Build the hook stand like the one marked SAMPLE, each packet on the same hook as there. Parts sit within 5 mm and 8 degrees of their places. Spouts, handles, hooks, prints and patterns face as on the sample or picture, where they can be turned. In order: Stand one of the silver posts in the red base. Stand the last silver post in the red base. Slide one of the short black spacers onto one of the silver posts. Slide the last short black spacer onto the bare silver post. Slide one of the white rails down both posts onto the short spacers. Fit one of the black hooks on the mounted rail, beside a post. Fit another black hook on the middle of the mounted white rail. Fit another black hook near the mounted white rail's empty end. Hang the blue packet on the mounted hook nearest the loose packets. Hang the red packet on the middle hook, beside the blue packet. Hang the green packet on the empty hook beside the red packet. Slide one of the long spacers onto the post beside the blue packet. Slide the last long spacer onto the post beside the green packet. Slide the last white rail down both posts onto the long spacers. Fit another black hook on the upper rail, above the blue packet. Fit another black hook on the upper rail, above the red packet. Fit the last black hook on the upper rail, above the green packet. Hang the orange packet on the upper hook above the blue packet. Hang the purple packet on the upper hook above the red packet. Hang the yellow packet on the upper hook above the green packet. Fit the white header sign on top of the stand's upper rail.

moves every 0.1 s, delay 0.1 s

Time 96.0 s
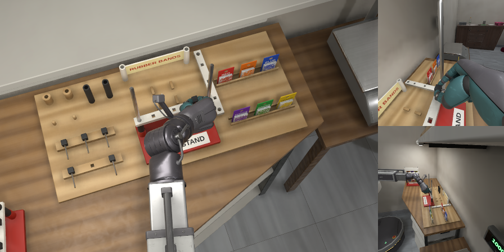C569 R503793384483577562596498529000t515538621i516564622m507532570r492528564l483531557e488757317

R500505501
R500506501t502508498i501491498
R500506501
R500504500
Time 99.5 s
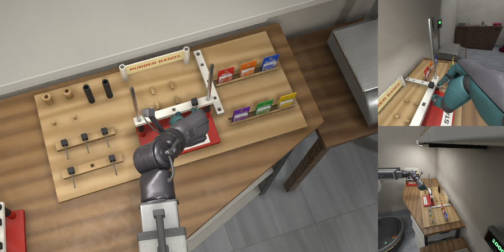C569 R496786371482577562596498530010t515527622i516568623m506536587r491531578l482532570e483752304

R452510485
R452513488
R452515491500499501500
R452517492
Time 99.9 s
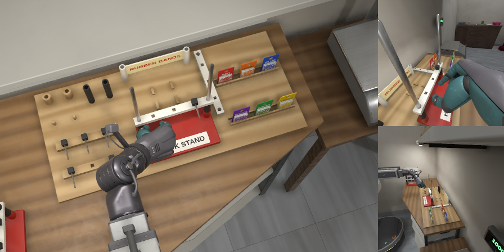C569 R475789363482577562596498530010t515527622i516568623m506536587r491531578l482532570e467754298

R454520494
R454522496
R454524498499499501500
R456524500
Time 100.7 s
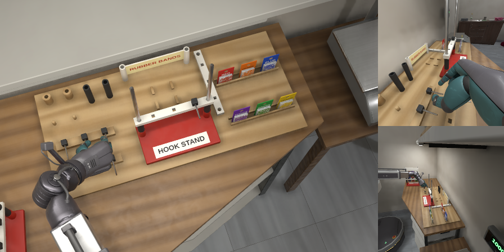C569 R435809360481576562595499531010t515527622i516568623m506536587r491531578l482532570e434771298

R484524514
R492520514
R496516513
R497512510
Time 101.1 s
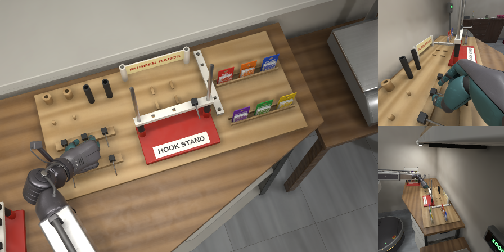C569 R426820365480576562595500531010t515527622i516568623m506536587r491531578l482532570e426780303

R499506506
hold
hold
hold
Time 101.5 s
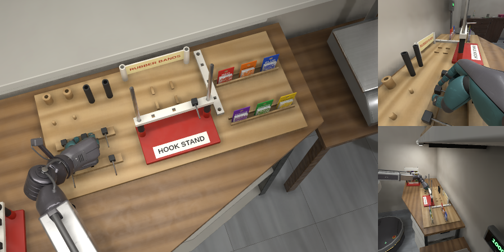C569 R426823368480576562595500531010t515527622i516568623m506536587r491531578l482532570e425782306

R501500500499499500500t500502500
Rt500505500i500496500
hold
R501500501t500505500
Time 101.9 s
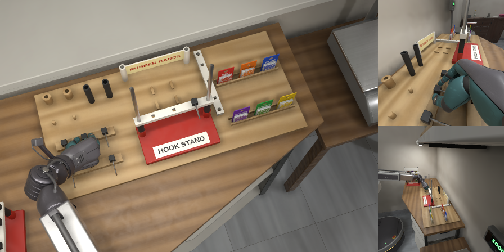C569 R426823368479577561595500532006t515530622i516566623m506536587r491531578l482532570e425782306

Rt500504500i500496499
Rt500501500i500498500
Rt501505498i501493499m500500498r500500498l500500499
Rt501510496i502490498m500498496r500499496l501499497
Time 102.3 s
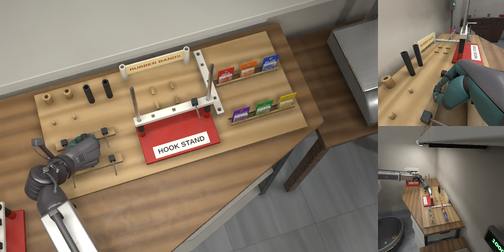C569 R426823368479577561595500532001t515533622i516563622m506536587r491531578l482532570e426782306

Rt501511496i502489497m500498496l501499496
Rt501512496i502488497m500498496r500499496l502499496
Rm500498496r500499496l501499496
Rm500498496r500499496l501500496
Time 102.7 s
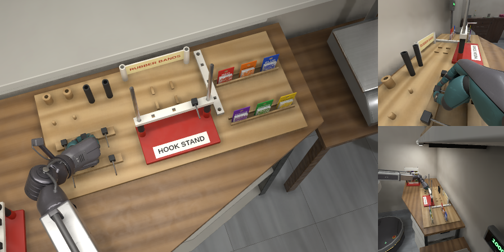C569 R426823368479577561595500532000t515534621i516561622m506534582r492530574l483531565e426782306

Rm500499496r500499496l501499496
Rt502510497i501491498m500499496r500499496l501500496
Rt501509497i500493498m500499496r500499496
Rt501507498i500494499m500499496r500499496
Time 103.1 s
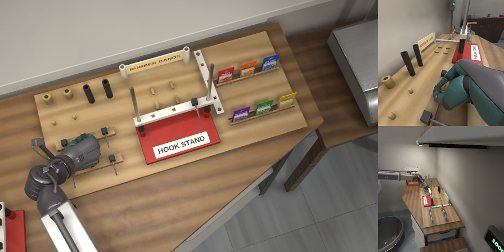C569 R426823368479577561595500532000t515534622i517560622m506532577r492529570l484530560e426782306

R501498501t501506498i500496499m500500497r500500496l500501500
R501491501m500501499r500501498l500501501
R501482500i500497499l500501503
R505474499t501507498i501496499m500501501l500500503
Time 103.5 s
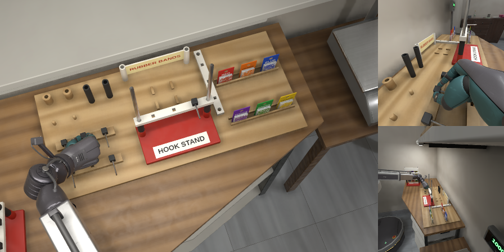C569 R426820368479577561595500532000t515533622i516560622m506532574r492529568l484531559e426781306

R511469498t501508498i501494499l500500502
R521464495t501510497i501490498m500500499r500500497l500499500
R531462493500500499500t502511496i502488497m500500497r500500496l500500499
R538463492t502512496m500500496l500500498
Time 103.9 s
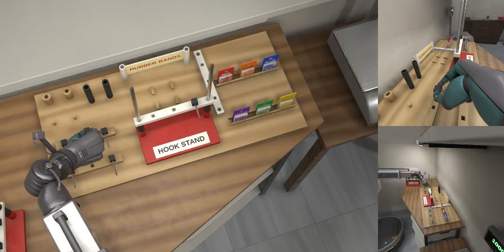C569 R433806366479577561595500532000t515534622i516561622m506533575r492529567l483531560e430769304

R541466493t501510497i501490498r500500496
R543470494t501509497i501491498m500500498l501500499
R546472496500500499500t501508497i501492498
R548475499t501508498i501494499
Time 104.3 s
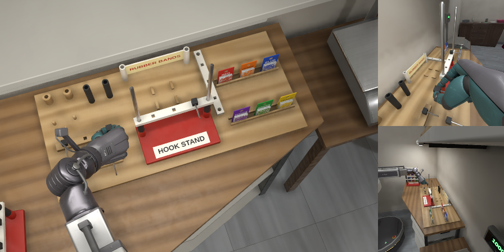C569 R451791363480577560595500533000t515534622i516560622m507533571r492529565l483531557e446757299

R549479502t501507498i501495499m500500501r499500499l501500502
R551484507t501506498i500496499m500500503r499500501l500500503
R551489513500501499500i500497499m500500504r499500502l500500504
R548497520t501505498m500500504r500501502l500500504
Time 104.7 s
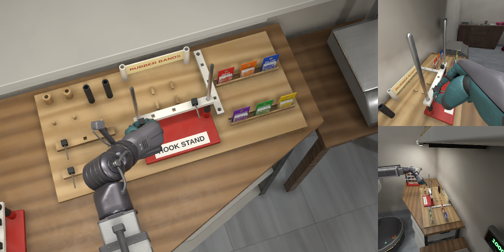C569 R473783364480577560595499533000t515534622i516561622m507533572r492529566l483531558e464749298

R543504526501500499500t501506498m500501503r500501502l501500504
R531512528t501508497i501493498r500501500l501500502
R518518527t501510497i501491498m500500498r500500497l501500500
R507519520t501511496i501489497m500499496l501500498
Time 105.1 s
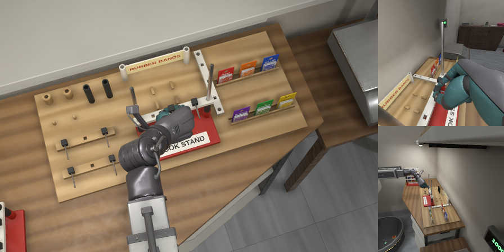C569 R489785375481577560594498533000t516534622i516561622m507533576r492530569l483531561e478750307

R500515512t501512496i502488497r500500496l501500497
R498508505m500500497r500500496
R499503502m500500498
Rm500500498r499499497
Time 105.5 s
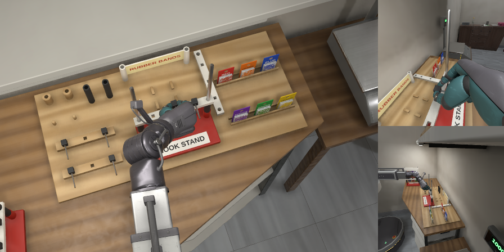C569 R490790379481577561595498532000t516535622i516561622m507533572r492530565l483530558e479755313

Rt501511496i501489497
Rt501509497i501491498l500501500
R499502500
R499505500t501510497
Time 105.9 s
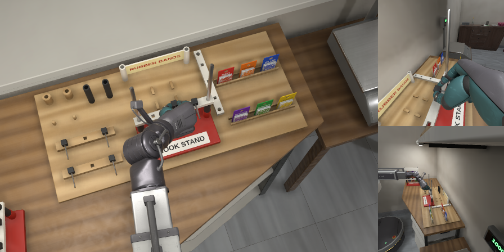C569 R490791379481577561595498532000t515535622i516561622m507533570r492529564l482531557e479755313

R499506500499501499500t501509497
R499506500t501508497i501493498
R500505501t501508498i501494499r500500499l501500501
R500505501t501507498i501494499m500500502r500501500l501500502
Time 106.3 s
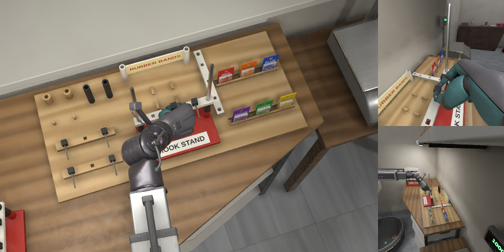C569 R490793379482578560595497532000t515534622i516561622m507533570r492529564l482531557e478757313

R500506501t501510497i501490498
R500506501t502511496i502488497m500500501l501500501
R500506500t501510496i501490497m500500499
R500505500t501509497i501492498r500500498l501500500
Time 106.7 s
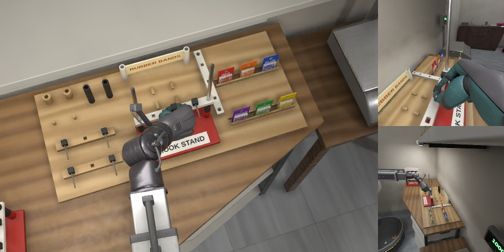C569 R490796379482578560595497532000t516534622i516561622m507533572r492529565l482531557e478759313

R500503501t501508497i501493498
Rt501511496i502489497
Rt501512496
Ri502488497
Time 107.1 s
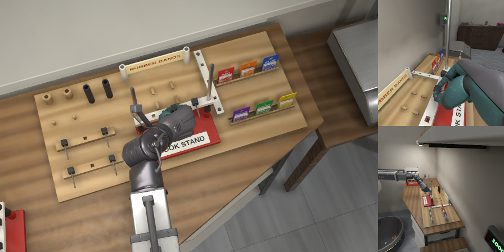C569 R490797379482578560595497532000t516535622i516561622m507533571r492529564l483531557e478760313

Rt501509497i501491498
Rt500503499i500497499r500500499
Rt500499500i500500499r500500501l500500501
Ri500501500r499500500l499500500
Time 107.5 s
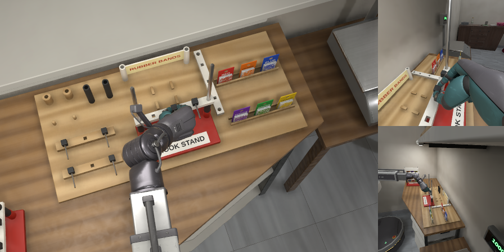C569 R490797379482578560595497532000t516535622i516562622m507533571r492529564l483531557e478760313

Rt500499500r500500499l500500499
Rt500499500i500501500r500500499l501500500
Rt500498500i500501500l501500500
hold
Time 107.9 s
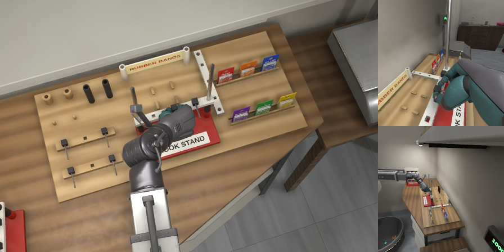C569 R490797379482578560595497532000t516533622i516563622m507533571r492529564l482531557e478760313

Rt500499500
Rt500496500i500503501m500500506r500499505l500501504
Rm500500508r499501510l500500508
Ri499503500m500502511l500501510
Ri499501500m500502506r499502508l500501507
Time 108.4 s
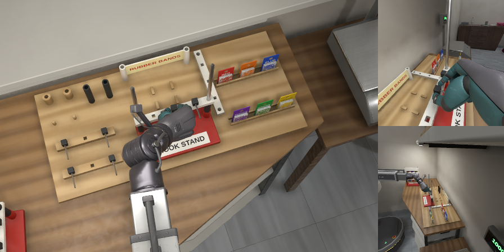C569 R490797379482578560595497532005t515529622i516566623m507532575r492529568l482531560e478760313

Rm500501504r500501503l500501503
Rm500503504r500501503l500501502
R500500500t500499500i500501500m500501503r500501502l500501502
R501494495m499502504l500500504
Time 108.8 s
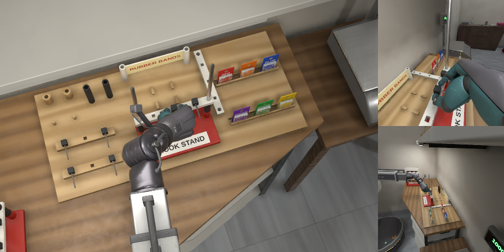C569 R490797379482578560595497532008t515528622i515567623m507535583r492531576l482532567e478760313

R503486489
R502481484m500501502
R497478480
R483481474499501500500
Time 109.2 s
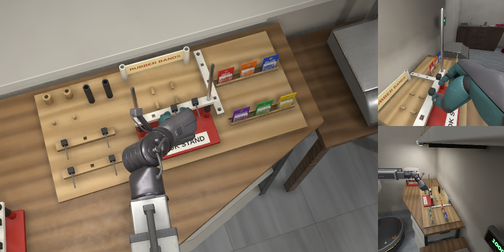C569 R490790374482578560595497532010t515527622i515568623m506536586r491532578l482532570e479756308

R470486470499502500500
R462494471499502500500
R457501473
R455507475
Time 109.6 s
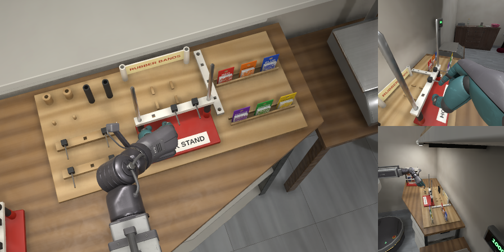C569 R477785360484578560596497529010t515527622i515568623m507536586r491532578l482532570e470750297

R456511477
R455514478
R456517480499500501500
R456520481
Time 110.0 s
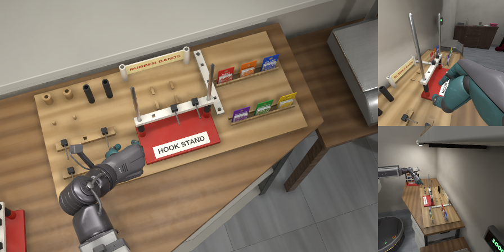C569 R458790350484578560596497529010t515527622i515568623m507536586r491532578l482532570e454753288

R457522482500499501500
R458525484
R458527485500499502500
R460529487500498502500
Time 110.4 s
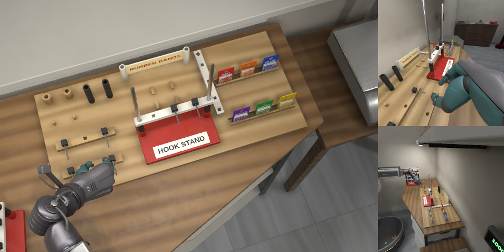C569 R439800342483578561596498529010t515527622i515568623m507536586r491532578l482532570e439761281

R463532490500498502500
R468533496500498501500
R475531501500499501500
R483527507500499501500
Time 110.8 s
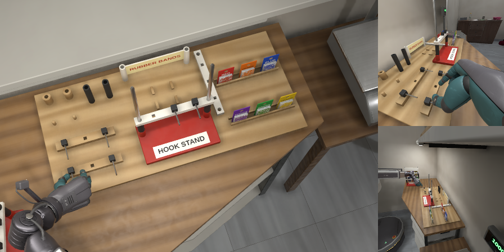C569 R423814338480577561595499532010t515527622i515568623m507536586r491532578l482532570e426772278

R491521512
R496516513
R498512511
R499507506
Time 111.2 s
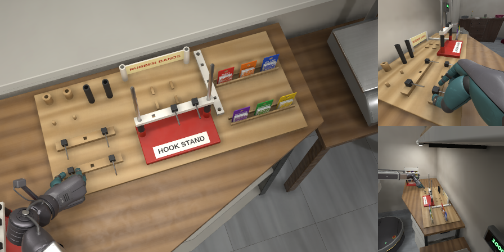C569 R419822342479576561595500532010t515527622i515568623m507536586r491532578l482532570e421780282

hold
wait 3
R501500502t500503500i500498500
R501499502t499504501i500496500
Rt500504500
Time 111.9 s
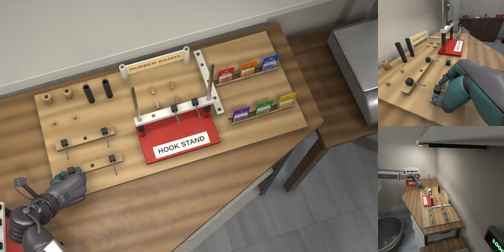C569 R419823343479576561595500532009t515528622i515568623m507536586r491532578l482532570e421782283

R501500501t500504500i501496499
Rt500504500i501496500
Rt500504499
Rt500501500i499505501
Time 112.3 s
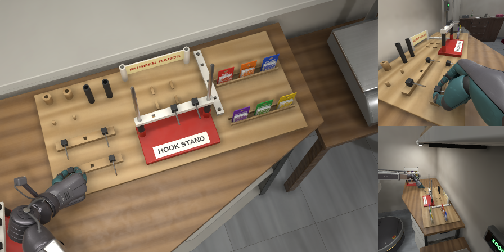C569 R419823343479576561595500532002t515533622i516563622m507536586r491532578l482532570e421782284

Rt500502499i499502500
Rt501506498i500497499m500499498r500499498l501500499
Rt501513496i502488498m500498496r500499496l502499496
Ri502488498
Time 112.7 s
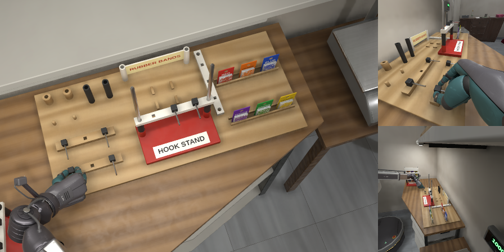C569 R419823343479576561595500532001t515535621i515564622m507536586r491531578l482532570e421782284

Rm500498496r500499496l502499496
Rm500498496r500499496l501499496
Rt501512496i501491498m500499496r500499496l501499496
Rt501511496i501492498m500499496r500499496l501499496
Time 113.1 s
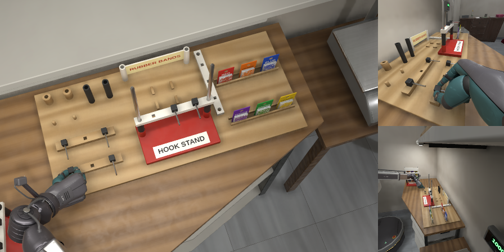C569 R419823343479576561595500532000t515536622i516562622m507534581r492530574l483531565e421782284

Rt501510496i500493498m500499496r500499496l501500497
R501499501t501509497i500494499m500499496r500499496l501500497
R501491501t501508497i500495499m500499496r500499496
R501483501m500499496r500499496l500501498
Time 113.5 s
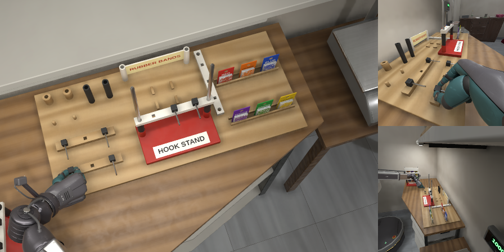C569 R419823343479576561595500532000t515536622i516562622m507532576r492529569l484530560e421782284

R504476502t502509497i501494499m500500496r500500496
R510470503t501511496i501492498l500501499
R521465505m500500497r500500497
R531464508t502513496i502489498m500500498r500500497
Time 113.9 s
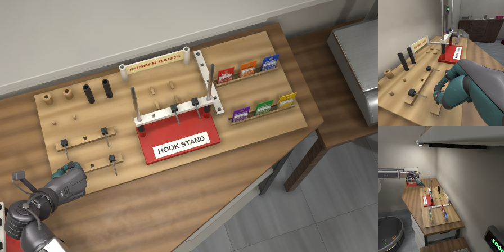C569 R422811344479577561595500532000t515536621i516563622m507532572r492529566l483531557e423773284

R538466510i502488497
R541468510501501499500t502512496
R544471511
R545475513
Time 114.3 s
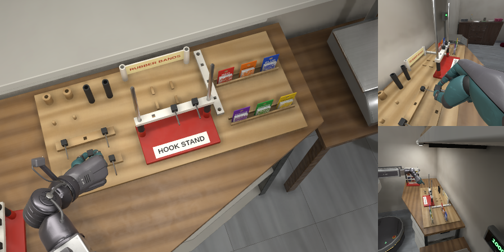C569 R439796348480577561595500532000t516537622i516563622m507532570r492528565l483531557e437760285

R545478514500500499500
R546480516
R546484520
R545488523
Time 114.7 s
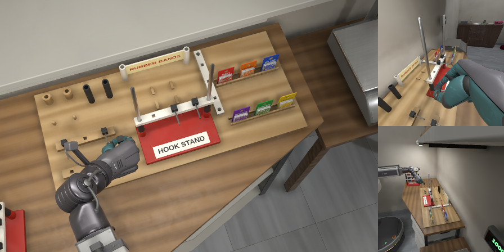C569 R459786354480577561595499532000t516537622i516563622m507532570r492528565l483531557e453752289

R542493529
R535499534501501499500
R521508535
R508515530
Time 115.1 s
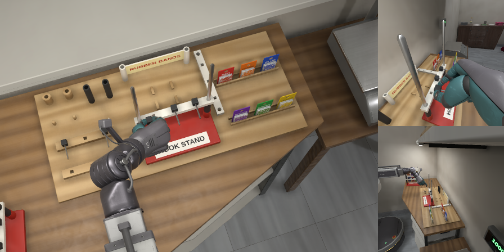C569 R476784367481577561595498532000t516537622i516563622m507532570r492528565l483531557e467750299

R501516521
R498514512
R498509505
hold
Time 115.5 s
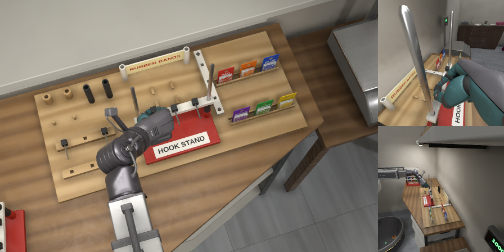C569 R476790375481577561595498531000t516537622i516563622m507532570r492528565l483531557e467755308

hold
hold
R499501501
R499503500
R498504499500499499500
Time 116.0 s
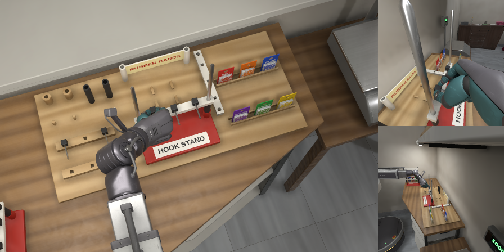C569 R476791375481577562595498531000t516537622i516563622m507532570r492528565l483531557e467755308

R498504499
R499504499499500499500
R500505500
R500505501
